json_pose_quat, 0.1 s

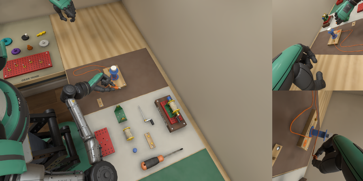R 459 34 70, 76 -39 -53, 45 89 0, 0, tips 16 40 124, 16 59 125, 7 45 63, -10 43 56, -22 42 51. L 395 431 171, 15 -22 -97, -57 78 -26, 14, tips 18 -27 106, 17 -67 107, 6 -44 74, -10 -40 66, -22 -40 59. Base. Camera 331 -373 785, 27 42 -87, 89 -45 6
{"right": {"position": [0.459, 0.034, 0.070], "rotation": [0.473, 0.202, 0.850, -0.115], "gripper": 0.000, "thumb": [0.016, 0.040, 0.124], "index": [0.016, 0.059, 0.125], "middle": [0.007, 0.045, 0.063], "ring": [-0.010, 0.043, 0.056], "little": [-0.022, 0.042, 0.051]}, "left": {"position": [0.395, 0.431, 0.171], "rotation": [0.036, -0.309, 0.942, -0.126], "gripper": 0.014, "thumb": [0.018, -0.027, 0.106], "index": [0.017, -0.067, 0.107], "middle": [0.006, -0.044, 0.074], "ring": [-0.010, -0.040, 0.066], "little": [-0.022, -0.040, 0.059]}, "base": [0.000, 0.000, 0.000]}

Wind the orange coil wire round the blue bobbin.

{"right": {"position": [0.510, 0.015, 0.066], "rotation": [0.439, 0.207, 0.868, -0.106], "thumb": [0.018, 0.065, 0.113], "index": [0.021, 0.032, 0.112], "ring": [-0.010, 0.043, 0.055], "little": [-0.021, 0.041, 0.051]}, "left": {"position": [0.396, 0.431, 0.171], "thumb": [0.017, -0.027, 0.107], "little": [-0.021, -0.040, 0.059]}}
